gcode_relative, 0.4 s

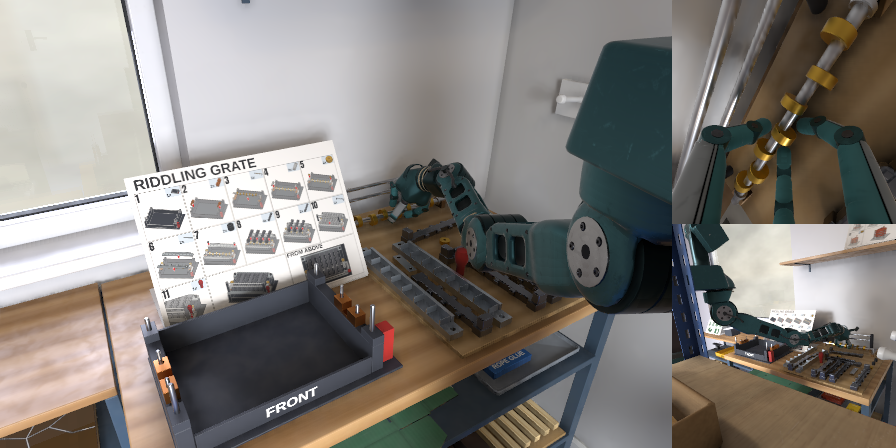R 817 -23 36, 54 19 -82, -78 -26 -57, 36, tips 0 -26 152, 23 13 152, -23 13 152. Base. Camera -205 324 562, 87 -15 -46, -18 -98 -1

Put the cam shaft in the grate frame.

G91 G1 X3.0 Y0.8 Z-3.5 A-0.4 B-0.6 C0.0 S35.5
